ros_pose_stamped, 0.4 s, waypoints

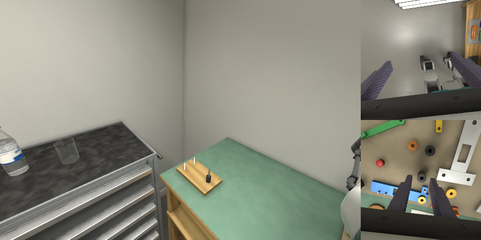R -214 -657 67, 1 1 -100, -99 -10 -1, 38. L 409 163 316, 0 0 -100, 0 -100 0, 128. Base. Head -40 25. Camera 140 -59 558, 70 -58 -42, -64 -77 0
right_pose: {position: {x: -0.2135, y: -0.6568, z: 0.0671}, orientation: {x: -0.742, y: 0.671, z: 0.000, w: 0.005}}
right_gripper: {position: 0.0378}
left_pose: {position: {x: 0.4089, y: 0.1634, z: 0.3164}, orientation: {x: 1.000, y: 0.001, z: 0.000, w: 0.001}}
left_gripper: {position: 0.1280}
base: {forward: 0.0000, left: 0.0000, turn_left: 0.000}
head: {pan: -0.696, tilt: 0.437}

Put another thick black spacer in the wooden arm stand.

right_pose: {position: {x: -0.2148, y: -0.6582, z: 0.0621}, orientation: {x: -0.738, y: 0.675, z: 0.000, w: 0.000}}
left_pose: {position: {x: 0.4092, y: 0.1634, z: 0.3163}, orientation: {x: 1.000, y: 0.001, z: 0.000, w: 0.000}}
base: {forward: -0.0001, left: 0.0000, turn_left: 0.000}
